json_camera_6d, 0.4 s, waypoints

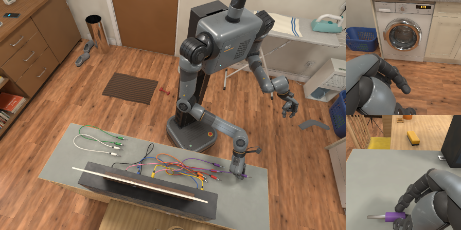R 382 329 1024, 43 61 66, -56 76 -34, 1, tips 16 34 123, 24 58 125, 6 45 64, -14 43 57. L 684 1 1106, -5 91 41, -96 6 -26, 12, tips 17 -27 123, 25 -66 125, 6 -44 75, -13 -40 67. Base. Camera 1076, 5 -52 -85
{"right": {"position": [0.382, 0.329, 1.024], "rotation": [0.706, 0.224, -0.672, -0.560, 0.758, -0.335], "gripper": 0.001, "thumb": [0.016, 0.034, 0.123], "index": [0.024, 0.058, 0.125], "middle": [0.006, 0.045, 0.064], "ring": [-0.014, 0.043, 0.057]}, "left": {"position": [0.684, 0.001, 1.106], "rotation": [0.262, 0.403, -0.877, -0.964, 0.065, -0.258], "gripper": 0.012, "thumb": [0.017, -0.027, 0.123], "index": [0.025, -0.066, 0.125], "middle": [0.006, -0.044, 0.075], "ring": [-0.013, -0.040, 0.067]}, "base": [0.000, 0.000, 0.000]}

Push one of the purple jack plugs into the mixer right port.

{"right": {"position": [0.370, 0.300, 0.985], "rotation": [0.646, 0.279, -0.710, -0.641, 0.703, -0.307], "gripper": 0.000, "thumb": [0.019, 0.042, 0.121], "index": [0.023, 0.050, 0.122], "middle": [0.006, 0.045, 0.064], "ring": [-0.013, 0.042, 0.057]}, "left": {"position": [0.684, 0.002, 1.106], "rotation": [0.262, 0.403, -0.877, -0.964, 0.064, -0.259], "gripper": 0.012, "thumb": [0.017, -0.026, 0.123], "index": [0.025, -0.066, 0.125], "middle": [0.006, -0.044, 0.074], "ring": [-0.013, -0.040, 0.067]}, "base": [0.000, 0.000, 0.000]}
